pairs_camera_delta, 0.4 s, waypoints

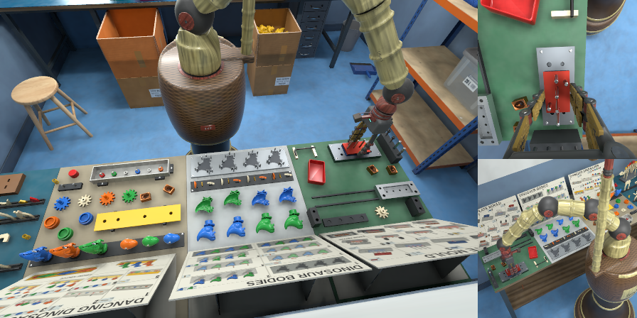R 486 -55 960, -2 56 82, -14 -82 56, 55. Base. Camera 800, 2 -56 -83

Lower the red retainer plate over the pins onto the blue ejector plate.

position x=+0 y=+1 z=+1 rotation rx=+0.0 ry=+0.0 rz=+0.0 grip=+11 | base forward=+0 left=+0 turn_left=+0.0
